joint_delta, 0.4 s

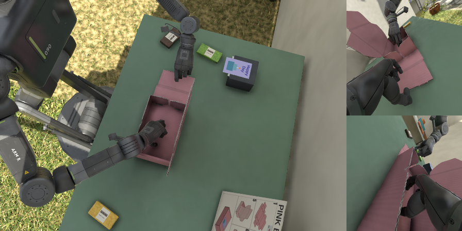R joints 32 40 -61 95 65 -38 -54, 430 -103 18, 35 3 -94, 8 100 6, 55, tips 12 13 123, 23 82 125, 7 83 125, -9 40 65, -21 39 59. L joints 37 45 -57 78 105 -56 -78, 431 189 30, 2 -17 -98, -11 98 -17, 29, tips 16 -17 107, 16 -77 108, 6 -43 74, -10 -40 66, -22 -39 59. Torso joints 378. Base. Camera 544 -383 1153, -7 32 -94, 96 29 3

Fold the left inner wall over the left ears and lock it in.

R497496495486503502492504t503498501i501501501m500500500l500500500 L487470500451496506464501t499500500i500500500m500500501r500500500l500500499 B500500500
